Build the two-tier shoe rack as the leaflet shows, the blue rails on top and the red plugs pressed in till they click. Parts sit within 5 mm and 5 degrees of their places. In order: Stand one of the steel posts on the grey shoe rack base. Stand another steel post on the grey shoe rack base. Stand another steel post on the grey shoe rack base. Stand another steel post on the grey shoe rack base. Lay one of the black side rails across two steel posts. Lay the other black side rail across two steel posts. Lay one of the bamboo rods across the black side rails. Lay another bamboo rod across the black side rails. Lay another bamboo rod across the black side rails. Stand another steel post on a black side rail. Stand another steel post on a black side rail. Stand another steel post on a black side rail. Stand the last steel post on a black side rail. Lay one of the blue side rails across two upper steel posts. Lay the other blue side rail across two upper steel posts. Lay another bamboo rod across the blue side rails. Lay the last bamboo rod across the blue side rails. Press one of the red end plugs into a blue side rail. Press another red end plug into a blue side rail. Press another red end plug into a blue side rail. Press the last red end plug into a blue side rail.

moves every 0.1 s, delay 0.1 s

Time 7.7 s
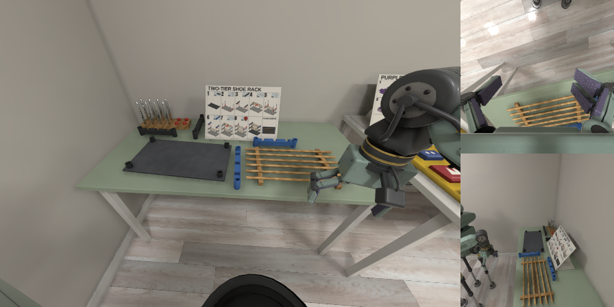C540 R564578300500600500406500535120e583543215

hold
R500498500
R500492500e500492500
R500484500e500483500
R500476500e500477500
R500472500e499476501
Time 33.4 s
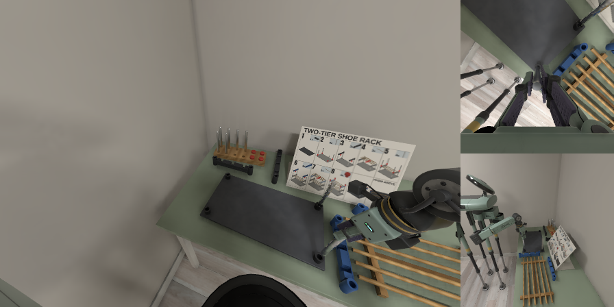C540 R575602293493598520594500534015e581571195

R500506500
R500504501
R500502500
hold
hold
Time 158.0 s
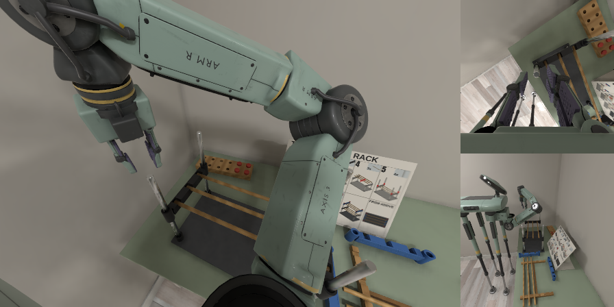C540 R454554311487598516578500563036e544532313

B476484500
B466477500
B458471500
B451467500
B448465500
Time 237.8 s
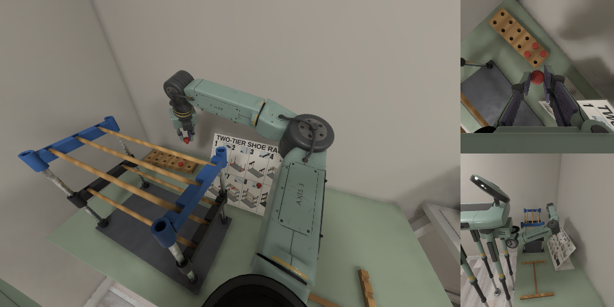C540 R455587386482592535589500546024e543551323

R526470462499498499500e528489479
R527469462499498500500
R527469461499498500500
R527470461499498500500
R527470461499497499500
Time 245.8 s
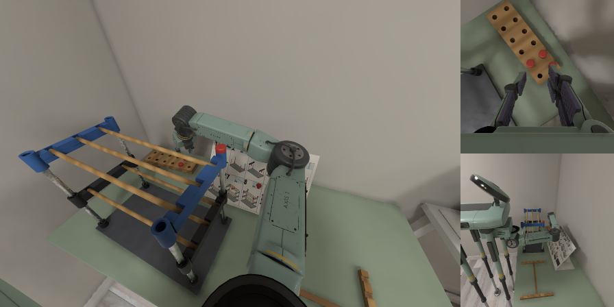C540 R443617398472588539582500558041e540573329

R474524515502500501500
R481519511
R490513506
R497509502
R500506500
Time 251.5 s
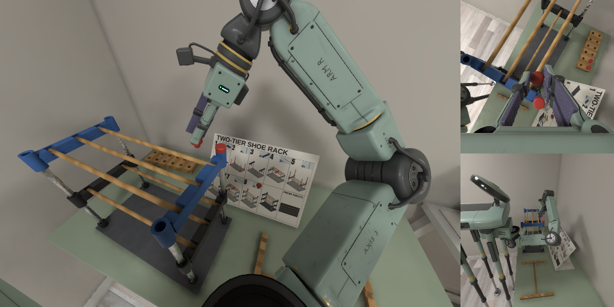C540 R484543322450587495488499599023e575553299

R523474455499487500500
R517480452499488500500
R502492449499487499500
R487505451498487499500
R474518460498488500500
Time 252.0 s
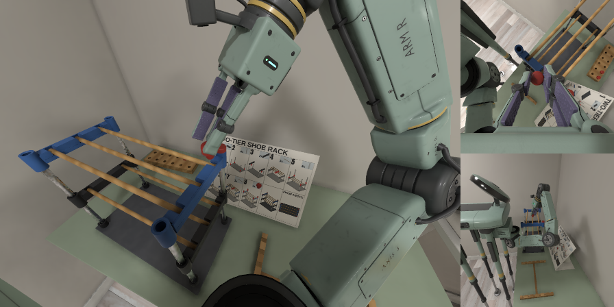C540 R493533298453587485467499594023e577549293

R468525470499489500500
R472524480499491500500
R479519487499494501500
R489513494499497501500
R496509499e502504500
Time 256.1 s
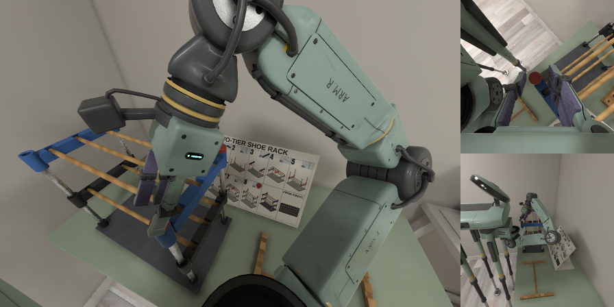C540 R474548281456587476452500588041e573550300

R489499555500516500500
R489503556501516500500
R488505556501516500500e497493499
R488506556501516500500e497492499
R489507557501517500500
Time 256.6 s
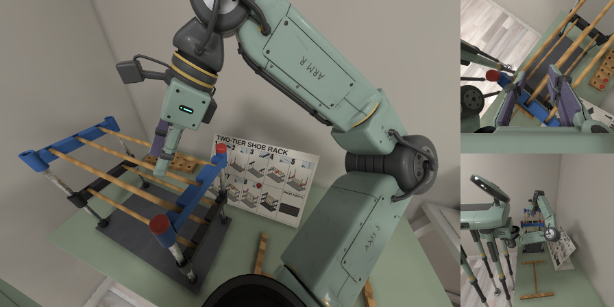C540 R469547307452587487476501597041e570546300

R489506557501517501500
R489506557501517501500
R489507556501516500500e484502517
R488507556501516500500e482504520
R488507557501517500500e481501518
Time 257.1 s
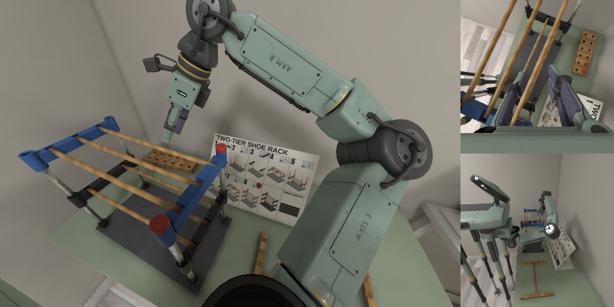C540 R463550337450587501505501600041e565543304

R489506557501517500500e479504520
R489506555502516500500e478505520
R488507557501516500500
R488506556501516500500e474500517
R488506557501517500500e470505520
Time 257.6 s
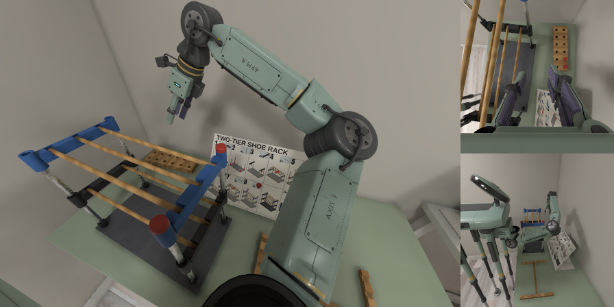C540 R457553366453587515532501595041e553544315

R489507556501517500500e469503518
R489509556501517500500
R489511555502517500500
R489518552502516500500
R490528548502516500500
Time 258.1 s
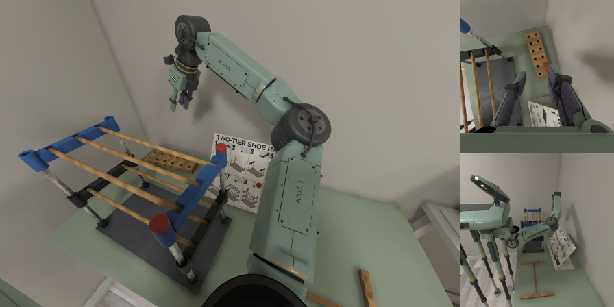C540 R452557392459587527556501583041e537544324

R493540537501516500500
R496548526501517500500
R498555515501517500500
R498556506501516500500
R500559501501516501500
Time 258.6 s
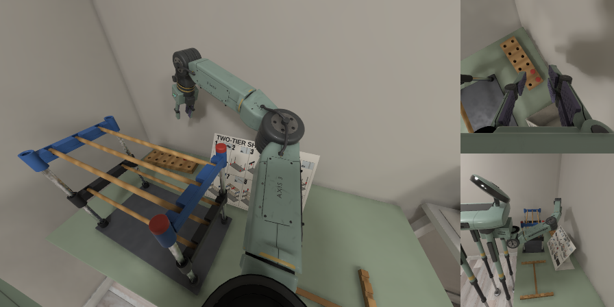C540 R449577412470587539579500561041e530550328

R501556500501516501500
R501558500500516500500
R500556500500515500500
R500554500500515500500
R500549500500514500500
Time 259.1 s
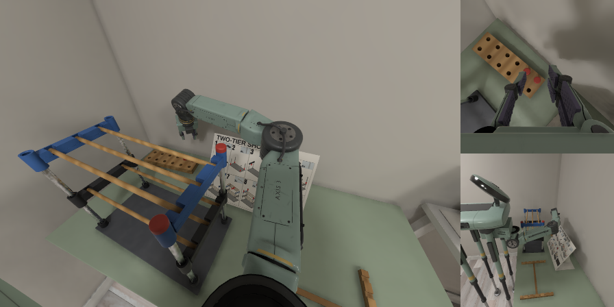C540 R449608413482587546593500536041e532559330

R500541499500511500500
R501530499500507500500
R501519500500504500500
R500510500
R499506500
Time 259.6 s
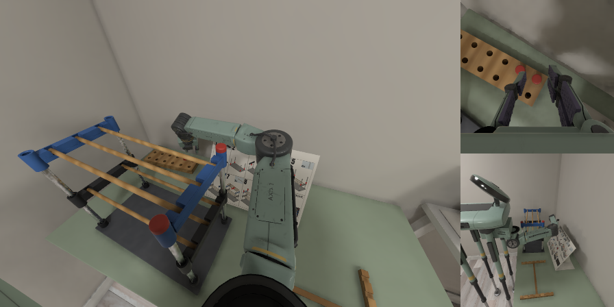C540 R449626412490587549598500520041e530566332

R500505500
R500503500
hold
hold
hold
R500509500
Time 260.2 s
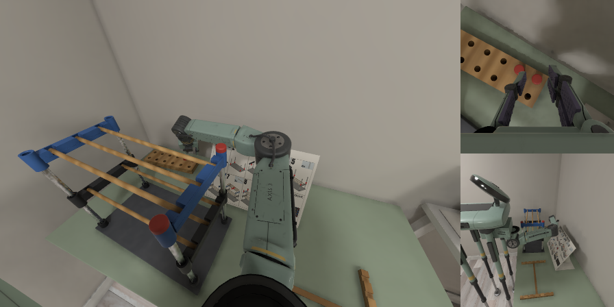C540 R449629413490587549598500520041e530567332

R500519499
R500525499
R499523500
R500519500
R500514500
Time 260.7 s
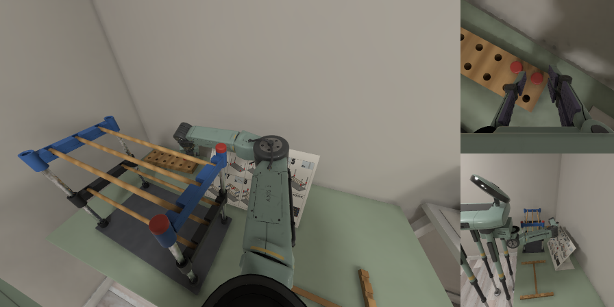C540 R449637412490587549598500520041e530571333

R500508500
R500503500
hold
R501500500500500500460
hold
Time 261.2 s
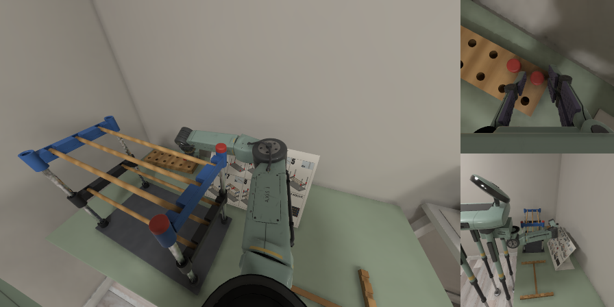C540 R449641412490587549598500520041e529573333

R500500500
hold
hold
hold
hold
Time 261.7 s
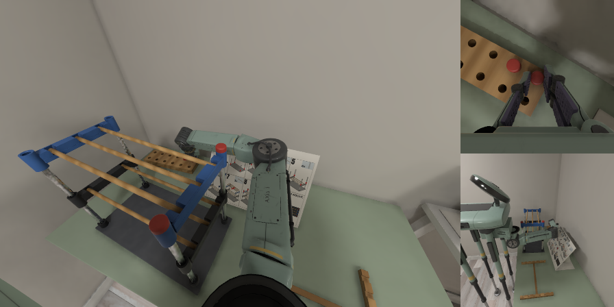C540 R449641412490587549598500520024e529573333

hold
hold
hold
R500487500
R500472500
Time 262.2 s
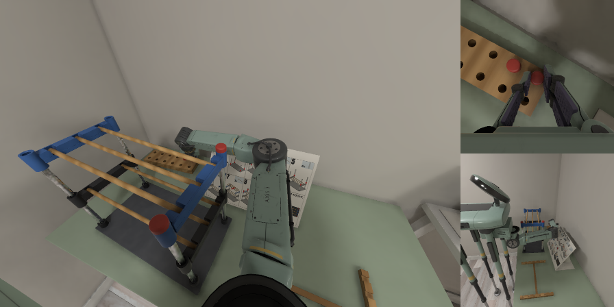C540 R449641412490587549598500520023e529573333

R501455499500502500500
R503447498500503500500
R507443495500503499500
R511444492500503499500
R517446488500504500500
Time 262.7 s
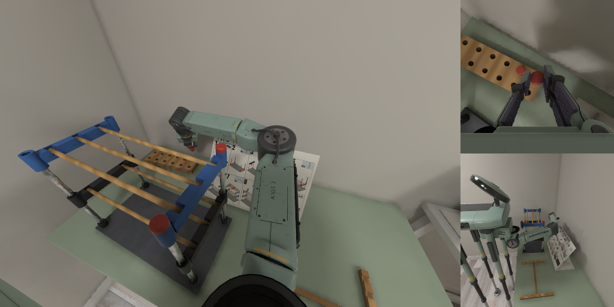C540 R451616411492586550599500516023e531562331

R522450484500504500500
R528453481499504500500
R530457478499503500500e525481483
R532459476499503500500e528493485
R534460475499503500500e528497485
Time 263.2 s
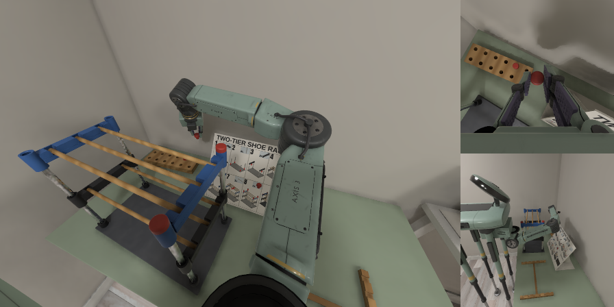C540 R462593403495586550599500510023e541549323

R534462476499504499500e526501486
R535461476500504499500e524497484
R535461475500504500500
R535460475499504500500
R535459475499504500500
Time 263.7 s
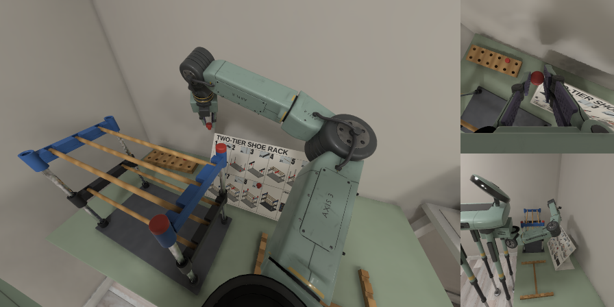C540 R481570388498586551600500504023e555546314

R534460475499503499500
R534461476500503500500
R535460475500504500500
R535461475499504500500e514488476
R534461475499504499500e511489478
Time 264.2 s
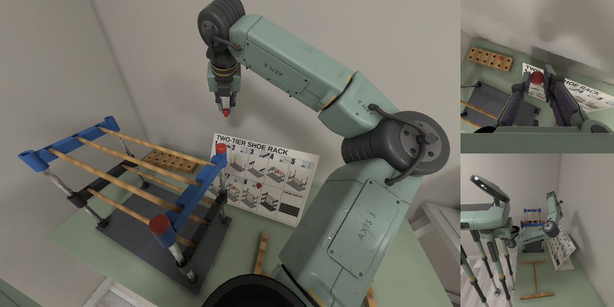C540 R497551376500586551600500498023e565538301

R533463477499504500500
R532464478
R524472483500502500500
R517481488500502499500
R509490494
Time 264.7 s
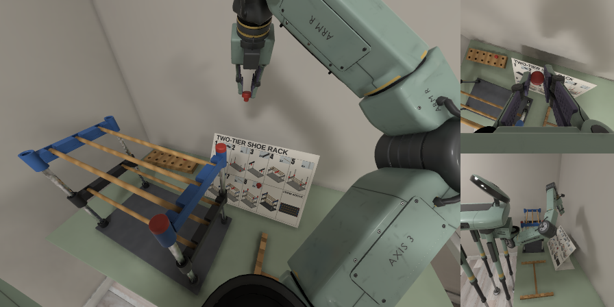C540 R514532364503586550600500493023e570533290

hold
R501500501
hold
B499501500
B497503500
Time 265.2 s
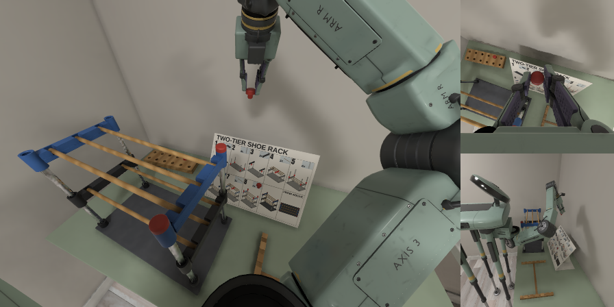C540 R515530363504587550600500492023e570532288

B492507500
B486513500
B480519499
B475524499
B471528499
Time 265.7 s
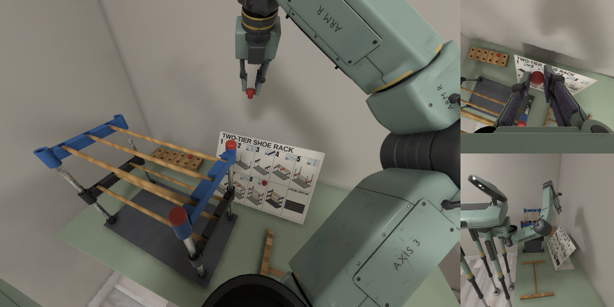C540 R515530363504587550600500492023e572532289

B466533499
B463536499
B459539499
B456542498
B454543498
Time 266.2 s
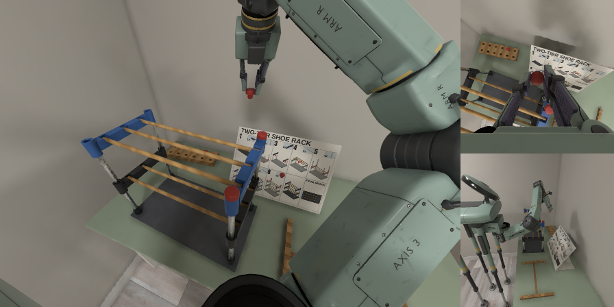C540 R515530363504587550600500492023e573532290

B453544499
B454544499
B454545498
B455543498
B456541499
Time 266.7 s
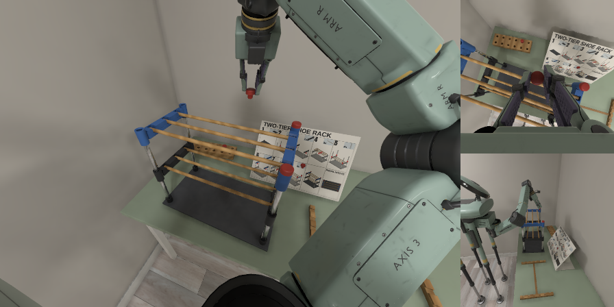C540 R515530363504586550600500492023e571532288

B459539499
B464535499
B467532499
B471527499
B477522499
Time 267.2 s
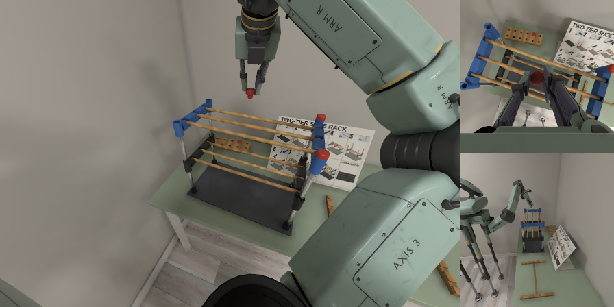C540 R515530363504586550600499492023e573532289

B481518499
B487513500
B493507500
hold
hold
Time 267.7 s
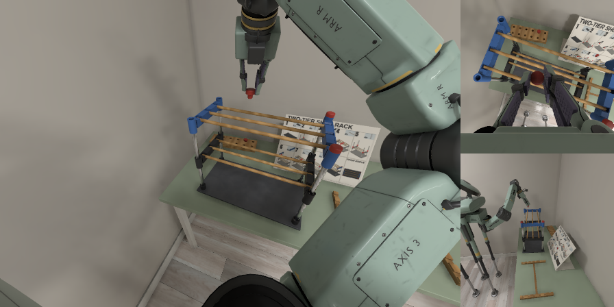C540 R515530363504586550600499492023e571532288

hold
hold
hold
hold
R488503511500501500500
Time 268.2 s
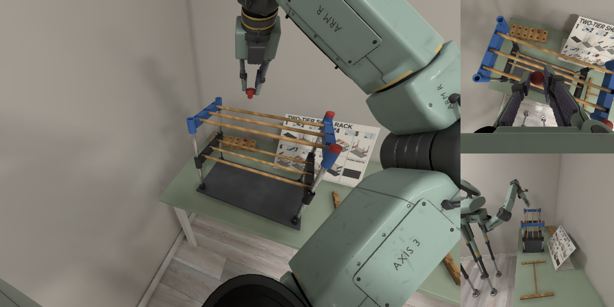C540 R515530363504587550600500492023e570532288

R475506523500502500500
R470510536500504500500
R472511543501507500500
R474512547501508501500e466502536
R474512547501508501500e464510540
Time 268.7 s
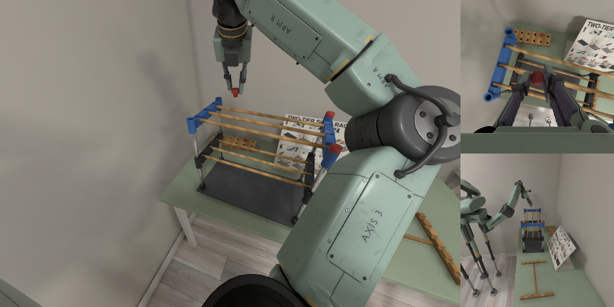C540 R504534378508587549599499485023e560528297

R473514549501508500500e460509537
R474513547501508499500e458504529
R475511545501507500500
R476511542502507500500
R482510533502505500500
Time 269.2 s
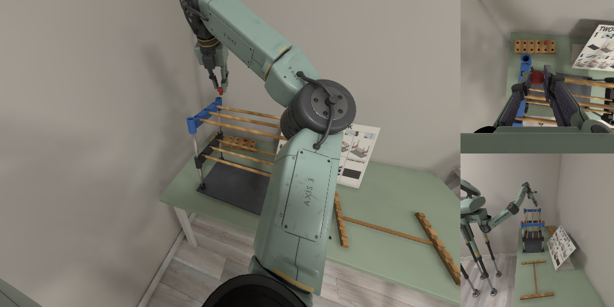C540 R491541402514587547596500471023e539531315

R488508523501504500500
R494507513
R498507504
R500506500
R501504500
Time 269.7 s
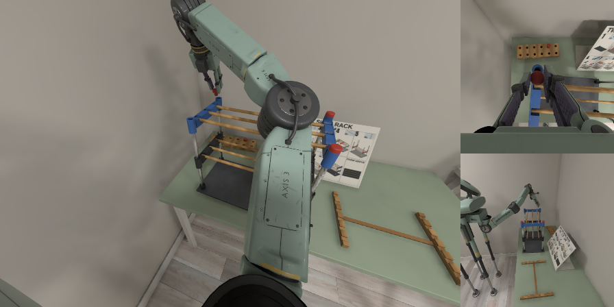C540 R486545411517587547594500467023e528533320

R499503500
hold
R500500500
hold
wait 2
R503501507
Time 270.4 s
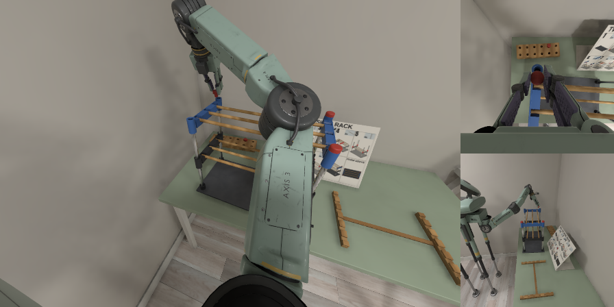C540 R486546411517587547594500467023e528534321

R505502513
R505503514
R504503510
R502506504
R501510501
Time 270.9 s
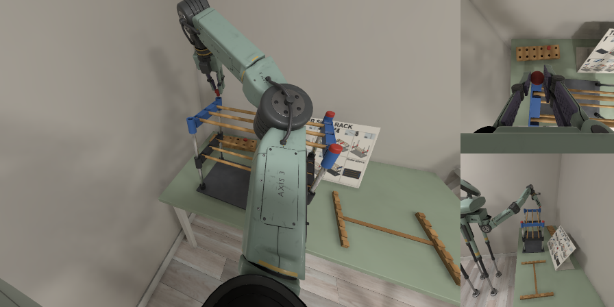C540 R488547416516587547594500467023e526535322

R500512500
R500512500
R500510500
R500509500
R500509500
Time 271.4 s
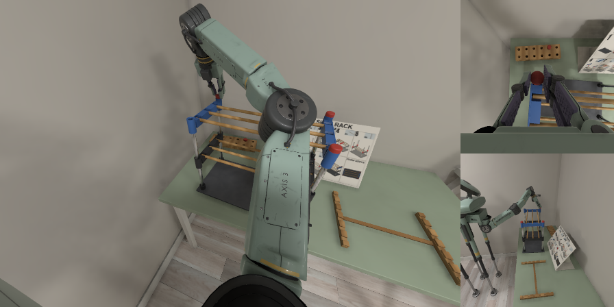C540 R488552416517587547594500467023e529537322

R500511501
hold
R501509502
R501505502
R501501502
